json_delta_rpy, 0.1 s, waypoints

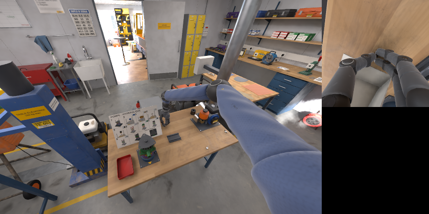R 905 -17 29, -4 8 -100, -67 -75 -4, 0, tips 0 -9 176, 15 12 177, -15 10 178. Base. Camera 146 -2 884, 77 1 -64, 2 -100 0

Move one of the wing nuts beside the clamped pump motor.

{"arm": {"position": {"x": 0.2, "y": -0.4, "z": 6.5}, "thumb": {"thumb_x": 0.0, "thumb_y": 13.3, "thumb_z": -6.6}, "index": {"index_x": 0.0, "index_y": -10.5, "index_z": -4.2}, "middle": {"middle_x": 0.0, "middle_y": -10.4, "middle_z": -4.7}}, "base": {"forward": -0.6, "left": 0.5, "turn_left": 0.0}}
